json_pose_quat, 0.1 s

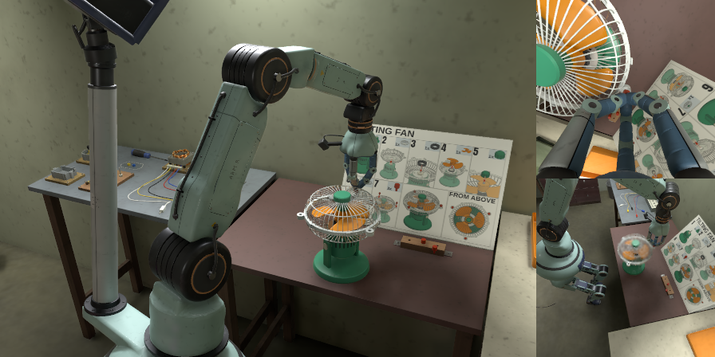R 493 -42 197, -1 1 -100, 97 23 -1, 0, tips 0 -5 146, 5 4 147, -5 4 147. Base. Camera -505 -633 797, 66 60 -45, 65 -76 -5
{"arm": {"position": [0.493, -0.042, 0.197], "rotation": [0.008, -0.621, -0.784, 0.000], "gripper": 0.000, "thumb": [0.000, -0.005, 0.146], "index": [0.005, 0.004, 0.147], "middle": [-0.005, 0.004, 0.147]}, "base": [0.000, 0.000, 0.000]}

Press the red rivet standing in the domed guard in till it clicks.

{"arm": {"position": [0.493, -0.044, 0.196], "rotation": [0.008, -0.621, -0.784, 0.002], "thumb": [0.000, -0.002, 0.144], "index": [-0.002, 0.001, 0.144], "middle": [0.000, 0.001, 0.144]}}
